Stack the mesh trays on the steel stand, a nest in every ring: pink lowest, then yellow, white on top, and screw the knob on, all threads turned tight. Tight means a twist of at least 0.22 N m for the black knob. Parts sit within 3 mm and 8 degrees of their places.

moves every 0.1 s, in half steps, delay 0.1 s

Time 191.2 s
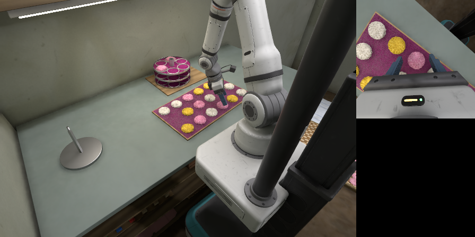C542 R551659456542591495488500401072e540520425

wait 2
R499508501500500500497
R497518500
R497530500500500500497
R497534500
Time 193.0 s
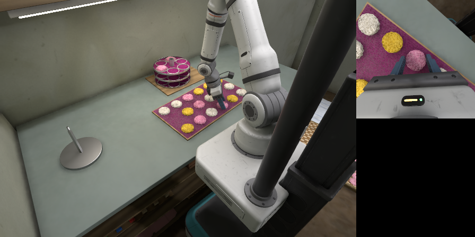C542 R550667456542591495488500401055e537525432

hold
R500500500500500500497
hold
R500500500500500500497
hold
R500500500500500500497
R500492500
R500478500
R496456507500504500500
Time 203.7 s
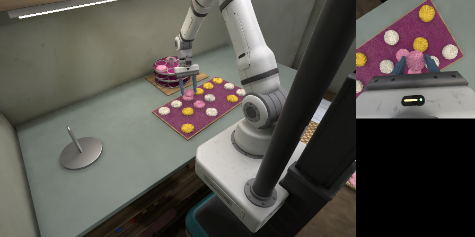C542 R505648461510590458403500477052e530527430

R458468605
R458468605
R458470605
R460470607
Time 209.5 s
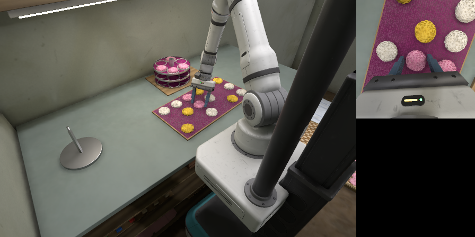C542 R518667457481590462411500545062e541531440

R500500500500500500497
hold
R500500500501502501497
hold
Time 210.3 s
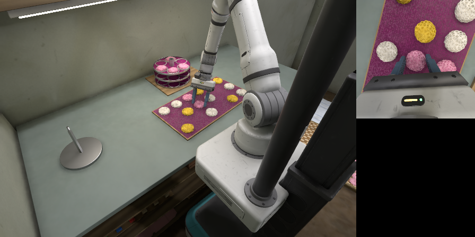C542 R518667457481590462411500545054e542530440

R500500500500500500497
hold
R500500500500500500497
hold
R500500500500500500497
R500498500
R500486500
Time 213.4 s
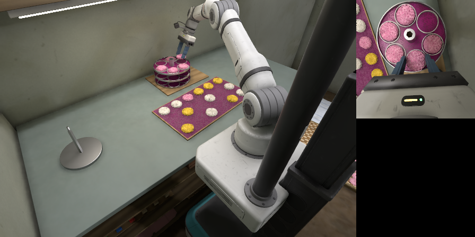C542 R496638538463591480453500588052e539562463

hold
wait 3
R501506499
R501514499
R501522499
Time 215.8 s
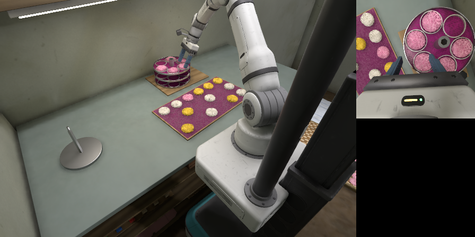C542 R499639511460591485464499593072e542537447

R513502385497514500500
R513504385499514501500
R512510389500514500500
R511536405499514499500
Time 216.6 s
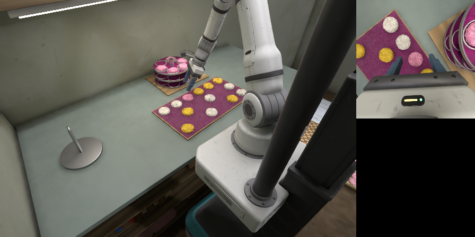C542 R503654475458591493485500599072e543523431

R500536500500502500500
R500516500
hold
hold
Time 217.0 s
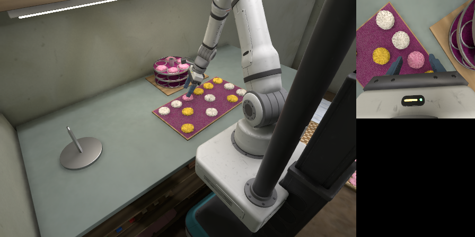C542 R503659475458590494486500599072e542525434

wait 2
R500508500500500500497
R500520500
R500530500
R501534499500500500497
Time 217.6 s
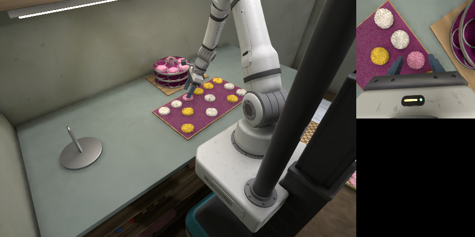C542 R503663475458591494486500599069e541527436

R501528499
R501520499500500500497
R500510500
hold
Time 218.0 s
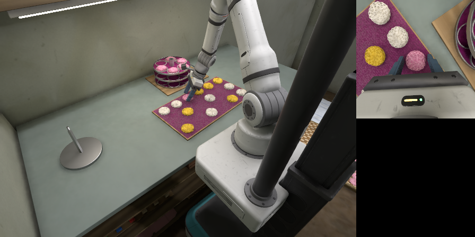C542 R503667475458591494485500599063e541530439

hold
R500498500500502500497
hold
R500500500500500500497
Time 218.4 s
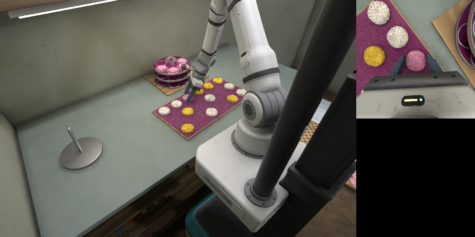C542 R503667475458591494486500599060e540530439

hold
R500500500500500500497
hold
R500498500500500500497
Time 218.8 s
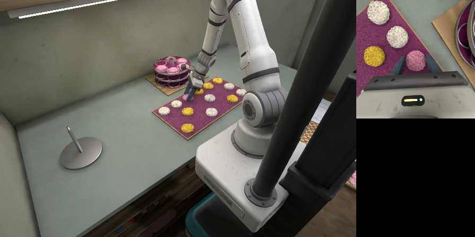C542 R503667475458591494486500599055e540530439

hold
R500500500500500500497
hold
R501500499500500500497
R501496499
R500486500500500500497
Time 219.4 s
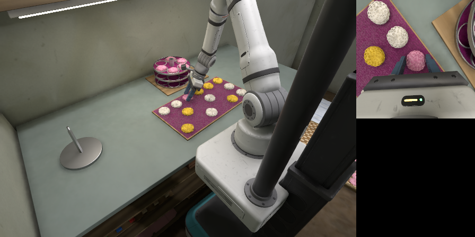C542 R503667475458591494486500599053e540530439

R499470501
R497444506
R493420510
R484408526
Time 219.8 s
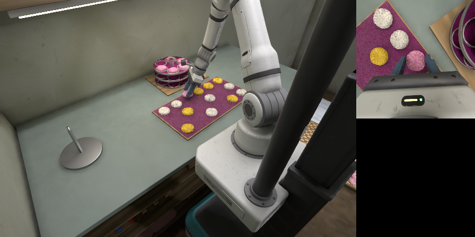C542 R503657476458591494486500599053e542524433

R472410542
R459424563
R450440576
R447454585
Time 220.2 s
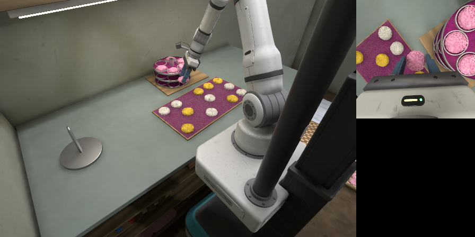C542 R496642485458591494486500599053e543521428

R445462588
R443464589
R443464589
R443464589
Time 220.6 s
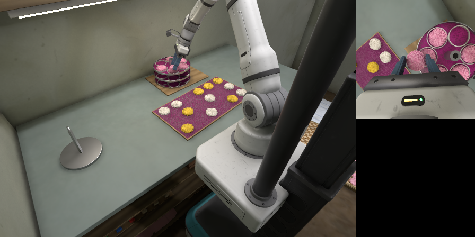C542 R485635503458591494486501599053e538527435

R443464589
R443466589
R445470588
R447488585
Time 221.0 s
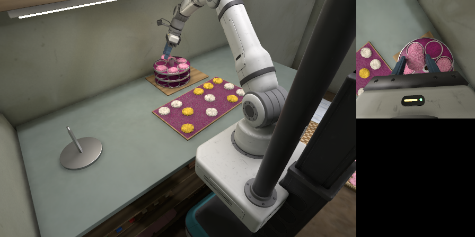C542 R473628521459591493486501599053e532538444

R451514577
R464544554
R483558528
R496548507
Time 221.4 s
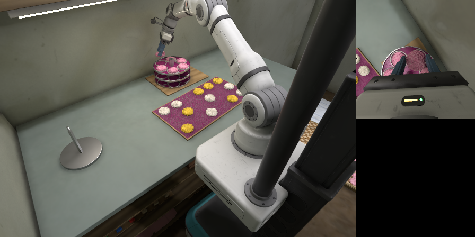C542 R465633535459591493486501599053e526555455

R499530501
R500514500
R500506500
hold
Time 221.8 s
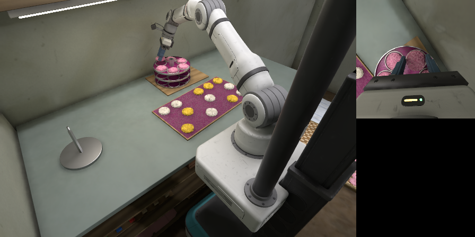C542 R464638535458591494486500599053e525559457

hold
hold
R500506500
R500514500
R500524500
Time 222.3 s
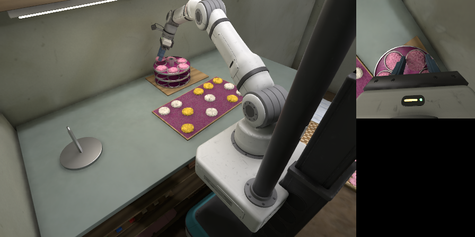C542 R464639535458591494486500599053e525559457

R500524500
R501520499
R501514499500500500508
hold
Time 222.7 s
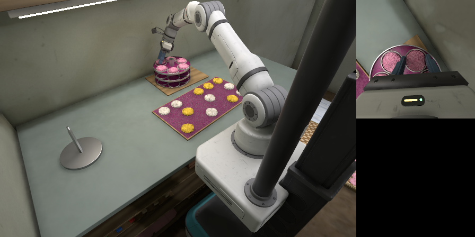C542 R464644535458591494486500599053e525561458

R500502500
hold
hold
hold
R500484500
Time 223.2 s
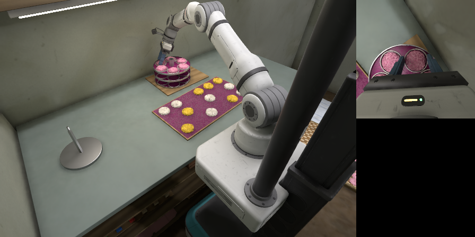C542 R464644535458591494486500599061e525561458

R506468497500500500497
R529452489499500507500
R556448478499500513500
R572456471498502517497
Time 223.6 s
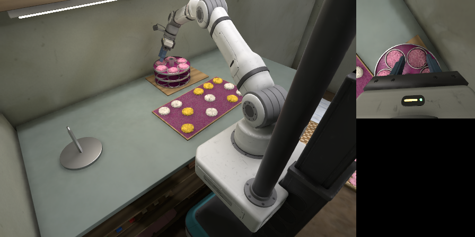C542 R468638534456589494486500599058e527557456

R571472470498502514500
R553488478498500509497
R533496487499500504500
R515500492499500501497
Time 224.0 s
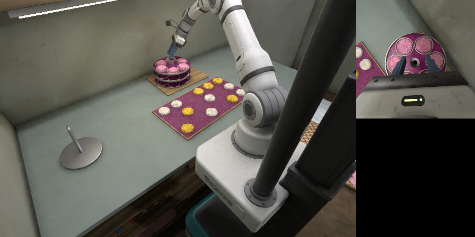C542 R480633529448585493487500599052e536545452

hold
R503500500500500500497
hold
hold
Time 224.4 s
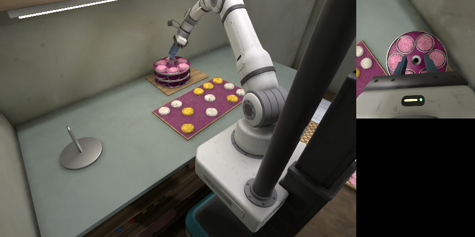C542 R482633528447585493487500599046e538544451

hold
R500508500
R500520500500500500491
R500534500
R500542500
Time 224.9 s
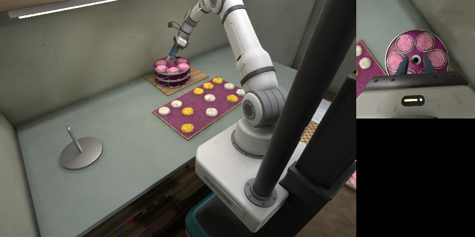C542 R482635528448585493487500599037e538545452

R500536500
R500524500
R500510500
hold
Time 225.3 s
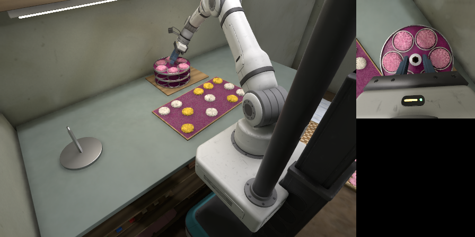C542 R482642528447585493487500599037e537547454

hold
R500498500500500500492
hold
hold
R500500500
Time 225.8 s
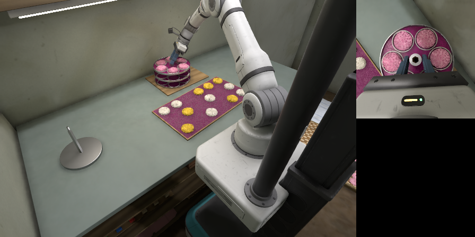C542 R482642528447585493487500599031e537548454

R500500500500500500471
hold
hold
hold
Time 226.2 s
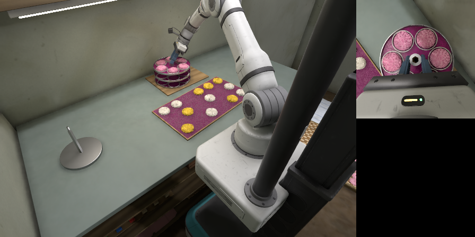C542 R482642528447585493487500599027e537548454

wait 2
R500492500
R500484500
R500466500
R501452499
R500440497
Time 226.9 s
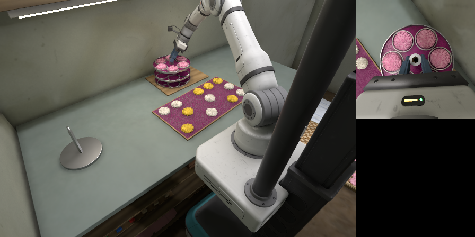C542 R482638528448585493487500599027e537547453

R497438492
R492438482
R489446471
R481456456
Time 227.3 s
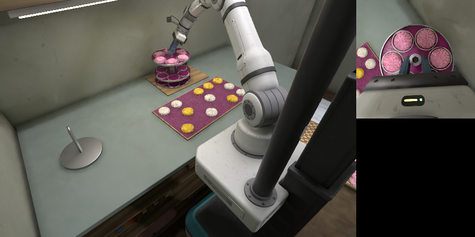C542 R481626526448585493487500599027e538541449

R475468445
R470482438
R472490436
R470496435
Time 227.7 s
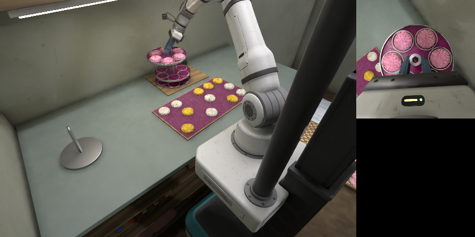C542 R475621513448585493487500599027e536531439

R470496432
R468498431
R468498431
R467498427499498501500
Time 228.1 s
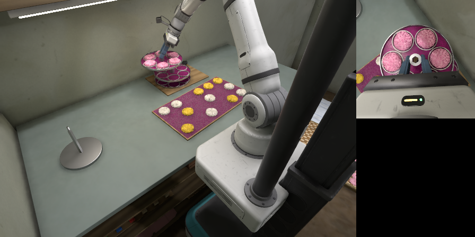C542 R469621501448585493487500599027e535526432

R465496422499496501500
R462496417500490500500
R461496415500484500500
R459498414500480500500
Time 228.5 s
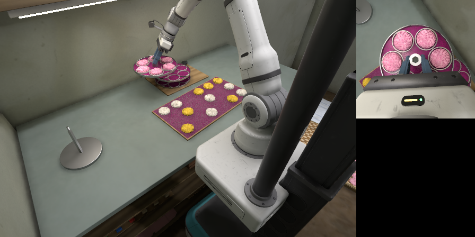C542 R462621485448585491483500599027e533521424

R458498416499480501500
R457498417500478500500
R455498419500478500500
R454498417500478500500
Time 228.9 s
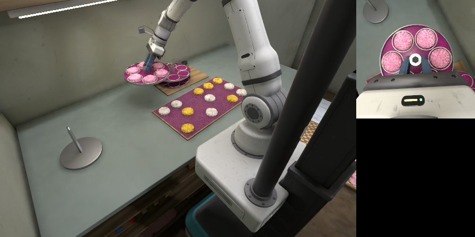C542 R453621468450585483469500595027e530519417

R452498419499480501500
R451496420499480501500
R451496420500478500500
R450496422500478500500
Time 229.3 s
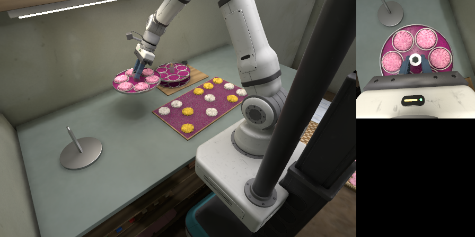C542 R444621452452585476455500589027e526518412

R448498423500478500500
R448498423499480501500
R445498423499480501500
R444496425499478501500
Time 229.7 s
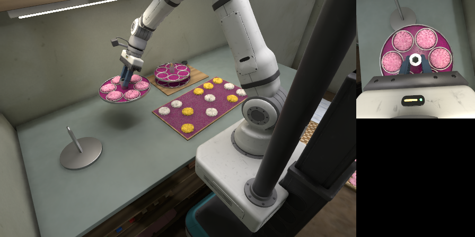C542 R433621436457585469442500582027e520518407

R443496426500478500500
R442496431500480500500
R441498428500480500500
R440498429499480501500
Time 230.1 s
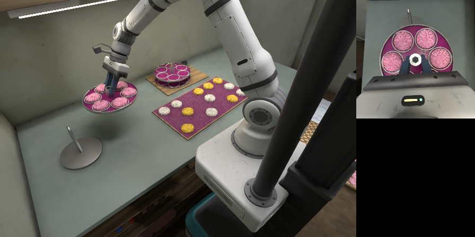C542 R421621421462585463431500572027e513521403

R439498431499478501500
R440496432500478500500
R442496431500480500500
R440496429499480501500
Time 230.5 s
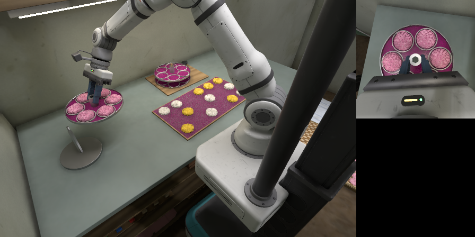C542 R409621406468585458420501560027e504525400

R442498431500480503500
R443500435501480501500
R448500439500482500500
R455500448499486501500
